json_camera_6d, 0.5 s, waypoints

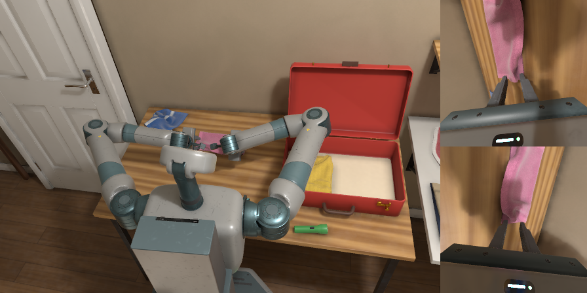R 100 0 1718, 24 3 97, 9 -100 1, 34. L -109 -15 1780, 23 3 97, -9 100 -1, 34. Base. Camera 2050, -11 -69 -72
{"right": {"position": [0.100, 0.000, 1.718], "rotation": [-0.968, -0.082, 0.237, 0.087, -0.996, 0.010], "gripper": 0.034}, "left": {"position": [-0.109, -0.015, 1.780], "rotation": [0.969, 0.088, -0.230, -0.092, 0.996, -0.006], "gripper": 0.034}, "base": [0.000, 0.000, 0.000]}

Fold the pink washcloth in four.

{"right": {"position": [0.097, 0.009, 1.692], "rotation": [-0.969, -0.082, 0.235, 0.098, -0.993, 0.060], "gripper": 0.034}, "left": {"position": [-0.121, -0.007, 1.756], "rotation": [0.969, 0.088, -0.231, -0.104, 0.993, -0.059], "gripper": 0.034}, "base": [0.000, 0.000, 0.000]}
